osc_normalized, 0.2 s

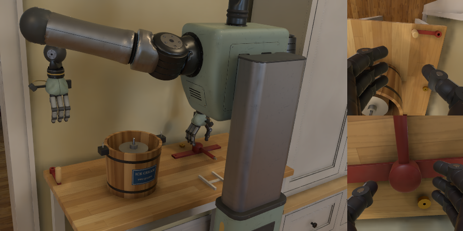R 512 -267 73, 1 0 -100, 1 100 0, 75, tips 0 -48 145, 23 45 147, 0 45 147, -23 45 147. L 490 435 315, -1 1 -100, 100 -1 -1, 45, tips 0 32 145, 23 -31 147, 0 -31 147, -23 -31 147. Base. Camera -790 783 806, 78 -53 -35, -54 -84 6

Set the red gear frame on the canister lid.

[-0.004, 0.004, -0.079, 0.000, 0.000, 0.000, -0.20, 0.000, 0.000, 0.000, 0.000, 0.000, 0.000, 0.000, 0.000, 0.000, 0.000, 0.000, 0.000, 0.000, 0.000, 0.000, 0.000, 0.000, 0.000, 0.28, 0.000, 0.000, 0.000, 0.000, 0.000, 0.000, 0.000, 0.000, 0.000, 0.000, 0.000, 0.000, 0.000, 0.000, 0.000]
